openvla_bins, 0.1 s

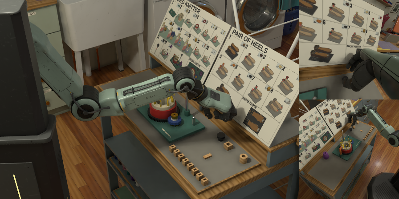R 255 60 1801, 7 61 79, 100 1 -9, 36, tips 20 29 148, 30 84 149, 8 85 149, -14 48 78. Base. Camera 1202, -5 -83 -56

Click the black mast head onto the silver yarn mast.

131 138 131 128 132 130 94 128 128 128 128 128 128 128 128 128 128 128 128 128 128 128
